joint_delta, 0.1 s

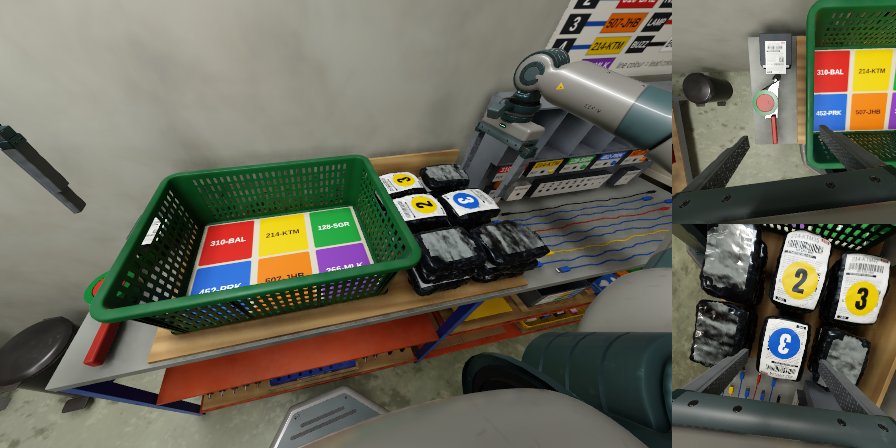R joints 110 78 -98 94 -85 101 -72, 514 -592 224, 0 0 -100, 100 -4 -1, 128. L joints 129 56 -112 100 -67 98 -138, 552 380 339, 0 0 -100, 0 -100 0, 128. Torso joints 628. Base. Head -18 46. Camera 131 -26 594, 66 -22 -72, -31 -95 0

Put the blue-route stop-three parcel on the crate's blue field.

R480509495496485475504500 B500500500 E501500
